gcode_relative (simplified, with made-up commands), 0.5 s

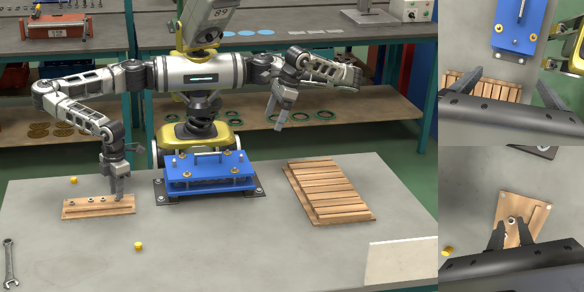R 358 -299 38, 0 0 -100, 88 47 0, 26. L 313 203 233, 1 -31 -95, -100 -1 0, 110. Base. Camera 1961 -243 1002, -88 14 -45, 16 99 1

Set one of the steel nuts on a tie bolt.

T1 G91 G1 X1.1 Y-3.1 Z-14.0 A0.2 B0.3 C2.0 S25.7
